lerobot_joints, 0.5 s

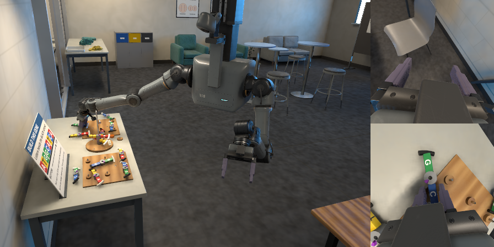R joints 21 51 46 28 19 -63 -4, 202 -943 27, -20 -42 -88, -94 -17 30, 32. L joints 14 12 2 123 -12 -89 26, 573 313 250, 73 18 -65, 24 -97 0, 94. Torso joints 409. Base. Camera 1453 543 854, -81 -43 -40, -48 88 4
{"right_j1.pos": 21.5, "right_j2.pos": 51.2, "right_j3.pos": 46.4, "right_j4.pos": 27.8, "right_j5.pos": 19.4, "right_j6.pos": -62.8, "right_j7.pos": -3.6, "right_grip.pos": 34, "left_j1.pos": 14.1, "left_j2.pos": 11.7, "left_j3.pos": 1.7, "left_j4.pos": 123.0, "left_j5.pos": -11.6, "left_j6.pos": -89.5, "left_j7.pos": 25.9, "left_grip.pos": 100, "t1.pos": 408.7, "forward.pos": 0.0, "left.pos": 0.0, "turn_left.pos": 0.0}

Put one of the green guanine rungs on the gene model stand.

{"right_j1.pos": 21.4, "right_j2.pos": 51.2, "right_j3.pos": 46.4, "right_j4.pos": 27.8, "right_j5.pos": 19.4, "right_j6.pos": -62.8, "right_j7.pos": -3.6, "right_grip.pos": 0, "left_j1.pos": 14.1, "left_j2.pos": 11.7, "left_j3.pos": 1.7, "left_j4.pos": 123.0, "left_j5.pos": -11.6, "left_j6.pos": -89.5, "left_j7.pos": 26.0, "left_grip.pos": 100, "t1.pos": 408.7, "forward.pos": 0.1, "left.pos": 0.2, "turn_left.pos": 0.0}
